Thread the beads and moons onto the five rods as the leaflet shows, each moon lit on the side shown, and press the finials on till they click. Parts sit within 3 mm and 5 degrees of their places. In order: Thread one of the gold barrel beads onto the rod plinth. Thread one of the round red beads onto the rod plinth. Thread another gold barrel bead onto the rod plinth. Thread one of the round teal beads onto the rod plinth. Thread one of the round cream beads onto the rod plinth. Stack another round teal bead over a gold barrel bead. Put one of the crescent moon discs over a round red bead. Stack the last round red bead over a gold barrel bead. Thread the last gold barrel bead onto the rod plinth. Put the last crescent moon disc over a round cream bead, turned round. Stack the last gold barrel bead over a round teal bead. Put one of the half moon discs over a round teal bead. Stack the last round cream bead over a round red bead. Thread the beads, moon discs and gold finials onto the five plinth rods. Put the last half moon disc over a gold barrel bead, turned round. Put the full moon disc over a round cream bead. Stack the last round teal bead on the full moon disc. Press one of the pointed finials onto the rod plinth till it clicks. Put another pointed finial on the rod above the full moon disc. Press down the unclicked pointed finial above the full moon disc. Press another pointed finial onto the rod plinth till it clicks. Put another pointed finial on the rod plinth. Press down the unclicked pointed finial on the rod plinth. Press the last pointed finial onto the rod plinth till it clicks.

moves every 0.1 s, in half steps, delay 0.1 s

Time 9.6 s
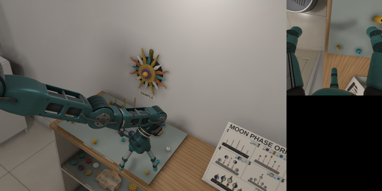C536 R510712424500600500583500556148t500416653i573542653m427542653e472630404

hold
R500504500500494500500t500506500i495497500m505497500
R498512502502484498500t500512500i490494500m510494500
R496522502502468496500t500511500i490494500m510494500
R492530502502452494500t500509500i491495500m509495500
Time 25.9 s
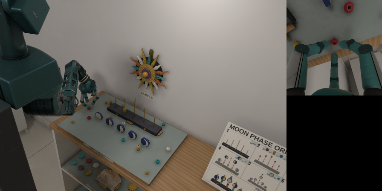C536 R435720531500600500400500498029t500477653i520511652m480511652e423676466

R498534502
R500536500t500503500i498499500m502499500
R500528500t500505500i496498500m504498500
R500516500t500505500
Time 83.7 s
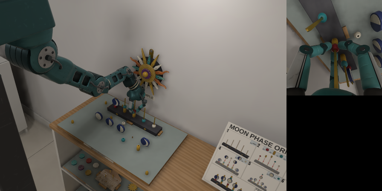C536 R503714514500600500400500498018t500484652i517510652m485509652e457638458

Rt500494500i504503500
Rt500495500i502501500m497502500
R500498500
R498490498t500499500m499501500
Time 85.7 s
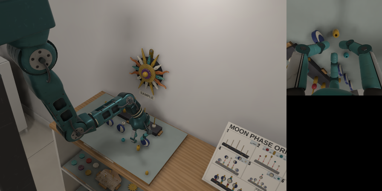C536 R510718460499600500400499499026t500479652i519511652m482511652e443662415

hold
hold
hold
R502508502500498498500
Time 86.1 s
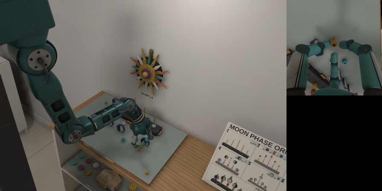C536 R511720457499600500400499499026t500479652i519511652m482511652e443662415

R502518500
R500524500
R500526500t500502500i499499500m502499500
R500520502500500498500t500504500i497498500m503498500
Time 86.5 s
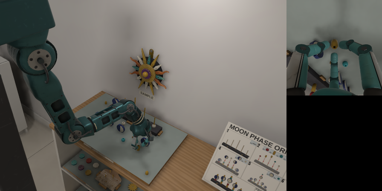C536 R511723457500600500400500498026t500479652i519511652m482511652e443662415

R500514502t500504500
Rt500504500i497498500m504498500
Rt500504500i497498500m504498500
R500500500t500504500i497498500
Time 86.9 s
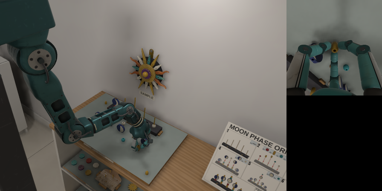C536 R511726458501600500400501498018t500484652i515509652m485509652e443662415

Ri496498500m503498500
Rt500502499i497498499m503498499
Rt500507496i491495495m509495495
R500498500t500511494i485492491m515492491
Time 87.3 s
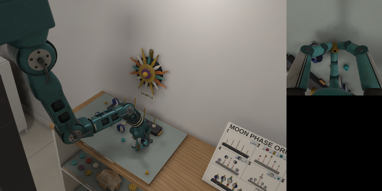C536 R511726458501600500400501498014t500485652i514508653m487508653e443662415

R500484502t500512494i485491491m515491491
R501464510
R504450534
R507442558i485491491
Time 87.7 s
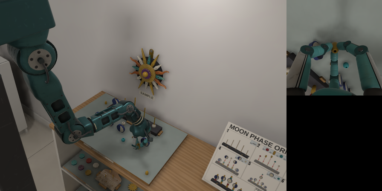C536 R511721459501600500400501498012t500487652i513508652m488507652e444662417

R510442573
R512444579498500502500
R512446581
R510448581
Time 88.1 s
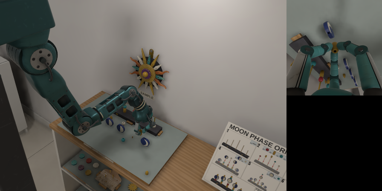C536 R513709475501600499400501498012t500487651i513508652m488507652e451657428

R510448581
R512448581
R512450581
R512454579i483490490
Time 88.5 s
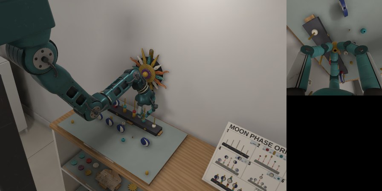C536 R515699490500600499400500498011t500488651i514508652m489506651e457651439

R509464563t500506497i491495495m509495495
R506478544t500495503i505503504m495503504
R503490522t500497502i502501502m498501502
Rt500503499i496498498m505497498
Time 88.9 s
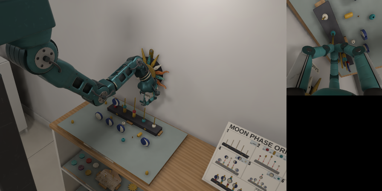C536 R517692504500600499400500498000t500492650i507504649m493504649e462642450

Rt500498502i502501502m497502502
Rt500497502m496502502
R500500500500502500500t500494502i506503502m493504502
R504500498500512500500t500490500i509505501m491505501
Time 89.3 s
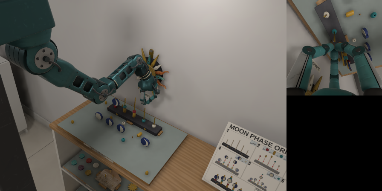C536 R517691504500600499400500498007t500488652i510506652m490506652e462641451

R506500496502522500500t500487500i512507500m488507500
R510506493504538498500
R511516487504554498500t500494500
R509520482504562498500
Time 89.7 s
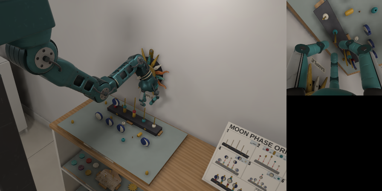C536 R519692503501600501402501520033t500475653i521512652m479512652e463639453

R507522478506566496500
R503524476508568496500
R499522476508566496500
R499522474510566499500
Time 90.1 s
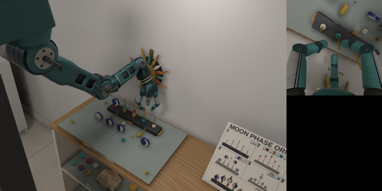C536 R520697499504600506423500564036t500474652i523513652m477513652e465637453

R499522472510566499500
R497522472510568499500
R499520476512566501500
R501520476512566503500
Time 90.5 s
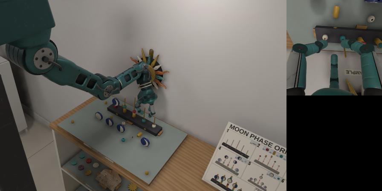C536 R520702493510599510462494593036t500474652i523513652m477513652e467637452

R503518478512566503500
R505518478512566503500
R507518478512566505500
R507518480512566507500
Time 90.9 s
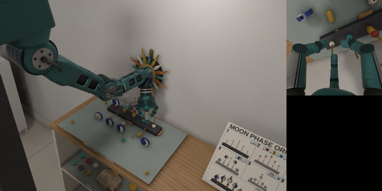C536 R521706489513598513504486599036t500474652i523513652m477513652e470636450

R509516480512566507500
R511514481512566509500
R511516479509568511500
R509516476507566510500
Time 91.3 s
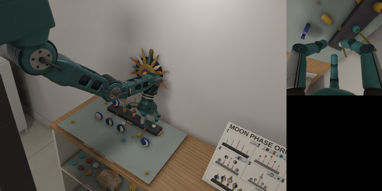C536 R523710484515598514557479580036t500474652i523513652m477513652e478633447

R505514474507566512500
R502514468505566512500
R498516464505566514500
R492516460503562514500
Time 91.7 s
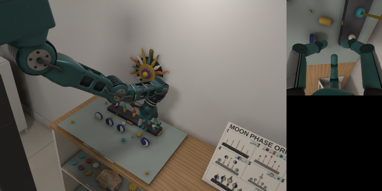C536 R524713478513599511589483542036t500474652i523513652m477513652e481635441

R488516455501558514500
R484516459499546510500
R484516467500532508500
R487514473500522506500
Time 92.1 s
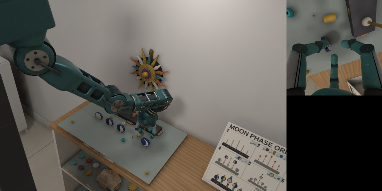C536 R521716469508599508600492505036t500474652i523513652m477513652e479641432

R489514479500516504500
R491518483500512504500
R493520488500508502500
R496514494
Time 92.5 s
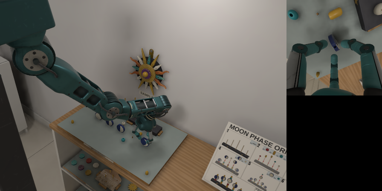C536 R519720465505600507600495493036t500474652i523513652m477513652e477644429

hold
hold
hold
R500510502t500501500i499499500m501499500
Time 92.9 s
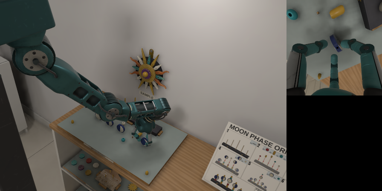C536 R518721465506600507600495492036t500474652i523513652m477513652e477644429

R502520502500498502500t500505498i495497498m505497498
R502518500t500502500i498499500m501499500
R502512500t500507500i495497500m505497500
Rt500507501i495497501m505497501
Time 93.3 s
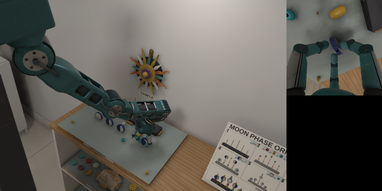C536 R519725465504600507600496493029t500478652i520511652m480512652e480641431

Rt500502499i496498499m504498499
Rt500501500i499500500m501500500
Rt500504500i496498500m504498500
Rt500503501i497498501m503498501
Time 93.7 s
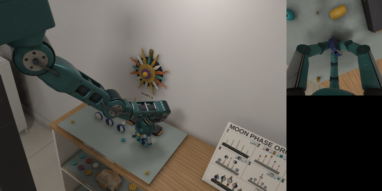C536 R518725465505600507600496493021t500481652i516509652m483510652e480641431

Rt500503500i496498500
R500494500t500501499i497498498m502499499
R498488500t500505497i492496495m506497496
R498482500t500508496i489493493m510495494
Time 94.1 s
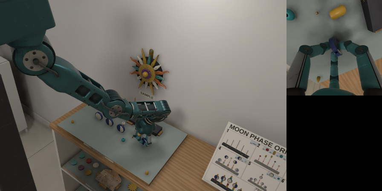C536 R518724465505600507600496493016t500484652i515509653m486508652e479642430

R500482500
R500482500i488493494
R500484500i489493495
R500490500i488493494
